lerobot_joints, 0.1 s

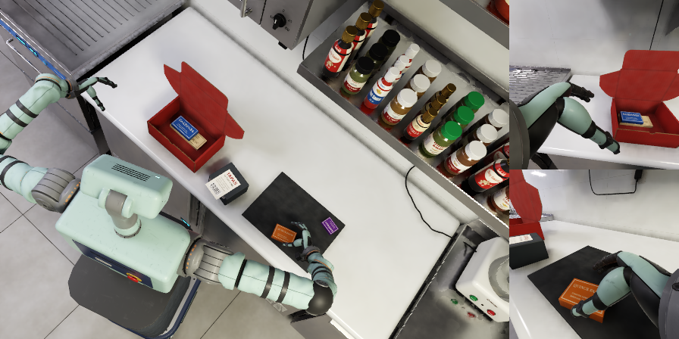R joints 20 95 -76 91 18 46 79, 320 -443 63, 4 71 -71, 100 0 5, 72, tips 13 -3 104, 18 82 105, 3 81 105. L joints -6 69 20 120 108 -66 63, 404 340 291, 12 -70 -71, -99 -17 0, 81, tips 13 10 103, 18 -89 104, 3 -90 105. Torso joints 354. Base. Camera -206 -268 1575, 42 3 -91, 40 -90 16
{"right_j1.pos": 20.2, "right_j2.pos": 94.6, "right_j3.pos": -76.3, "right_j4.pos": 90.6, "right_j5.pos": 18.4, "right_j6.pos": 46.4, "right_j7.pos": 79.5, "right_grip.pos": 90, "right_thumb_x.pos": 12.7, "right_thumb_y.pos": -3.4, "right_thumb_z.pos": 104.4, "right_index_x.pos": 17.5, "right_index_y.pos": 81.8, "right_index_z.pos": 105.2, "right_middle_x.pos": 3.2, "right_middle_y.pos": 81.3, "right_middle_z.pos": 105.2, "left_j1.pos": -5.5, "left_j2.pos": 68.7, "left_j3.pos": 20.4, "left_j4.pos": 120.1, "left_j5.pos": 107.8, "left_j6.pos": -66.3, "left_j7.pos": 63.0, "left_grip.pos": 100, "left_thumb_x.pos": 12.7, "left_thumb_y.pos": 10.4, "left_thumb_z.pos": 103.3, "left_index_x.pos": 17.8, "left_index_y.pos": -89.1, "left_index_z.pos": 104.2, "left_middle_x.pos": 3.4, "left_middle_y.pos": -89.6, "left_middle_z.pos": 105.2, "t1.pos": 353.9, "forward.pos": 0.0, "left.pos": 0.0, "turn_left.pos": 0.0}

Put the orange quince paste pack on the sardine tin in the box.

{"right_j1.pos": 19.4, "right_j2.pos": 91.4, "right_j3.pos": -76.1, "right_j4.pos": 89.1, "right_j5.pos": 19.3, "right_j6.pos": 45.1, "right_j7.pos": 77.9, "right_grip.pos": 90, "right_thumb_x.pos": 12.8, "right_thumb_y.pos": -3.1, "right_thumb_z.pos": 104.4, "right_index_x.pos": 17.4, "right_index_y.pos": 81.1, "right_index_z.pos": 105.1, "right_middle_x.pos": 3.2, "right_middle_y.pos": 80.8, "right_middle_z.pos": 105.2, "left_j1.pos": -5.5, "left_j2.pos": 68.6, "left_j3.pos": 20.5, "left_j4.pos": 120.1, "left_j5.pos": 107.8, "left_j6.pos": -66.3, "left_j7.pos": 63.0, "left_grip.pos": 100, "left_thumb_x.pos": 12.7, "left_thumb_y.pos": 10.2, "left_thumb_z.pos": 103.3, "left_index_x.pos": 17.8, "left_index_y.pos": -89.0, "left_index_z.pos": 104.3, "left_middle_x.pos": 3.4, "left_middle_y.pos": -89.4, "left_middle_z.pos": 105.3, "t1.pos": 353.9, "forward.pos": 0.1, "left.pos": 0.0, "turn_left.pos": 0.0}
